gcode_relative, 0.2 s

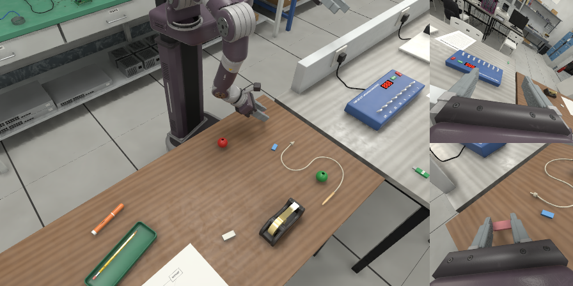R 415 -158 67, 57 51 -64, 67 -75 1, 39. L 470 281 338, 92 -23 -32, -14 -95 29, 94. Base. Camera 752 -953 879, -38 52 -76, 81 59 1

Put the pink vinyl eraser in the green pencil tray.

T1 G91 G1 X-13.1 Y-19.0 Z25.2 A0.0 B0.7 C-7.3 S33.6
